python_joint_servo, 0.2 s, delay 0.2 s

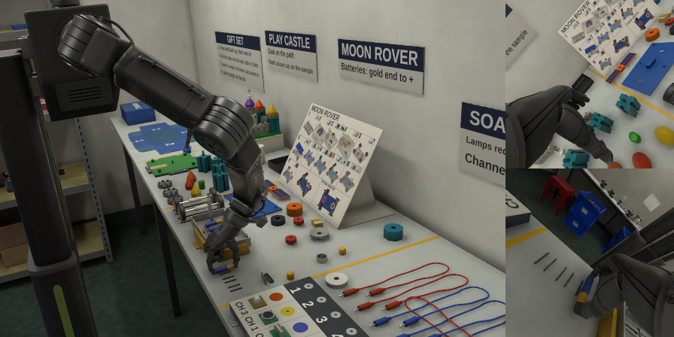R joints 52 37 -113 81 93 -66 -136, 279 -218 814, 0 0 -100, -100 1 0, 29, tips 13 10 104, 13 67 105, 5 36 59, -8 33 52, -17 33 48. L joints 78 79 -126 111 13 -24 77, 410 357 962, 0 0 -100, -98 18 0, 81, tips 13 10 103, 18 -89 104, 3 -90 105, -11 -90 102, -24 -88 86. Torso joints 919. Base. Camera 10 -1221 1451, 33 88 -35, 92 -38 -9
right.servo_j([0.915, 0.641, -1.975, 1.418, 1.628, -1.156, -2.367])
right.gripper.move(0.029)
right.move_thumb(0.013, 0.010, 0.104)
right.move_index(0.013, 0.067, 0.105)
right.move_middle(0.005, 0.036, 0.059)
right.move_ring(-0.008, 0.033, 0.052)
right.move_little(-0.017, 0.033, 0.048)
left.servo_j([1.354, 1.381, -2.193, 1.942, 0.228, -0.414, 1.340])
left.gripper.move(0.081)
left.move_thumb(0.013, 0.010, 0.103)
left.move_index(0.018, -0.089, 0.104)
left.move_middle(0.003, -0.090, 0.105)
left.move_ring(-0.011, -0.090, 0.102)
left.move_little(-0.024, -0.088, 0.086)
torso.move(0.919)
base.move(0.000, 0.000, 0.000)

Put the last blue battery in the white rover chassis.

right.servo_j([1.075, 0.789, -1.978, 1.729, 1.635, -1.242, -2.211])
right.gripper.move(0.015)
right.move_thumb(0.013, 0.023, 0.103)
right.move_index(0.014, 0.054, 0.104)
right.move_middle(0.005, 0.036, 0.054)
right.move_ring(-0.008, 0.033, 0.049)
right.move_little(-0.017, 0.033, 0.045)
left.servo_j([1.350, 1.379, -2.191, 1.940, 0.223, -0.413, 1.345])
torso.move(0.920)
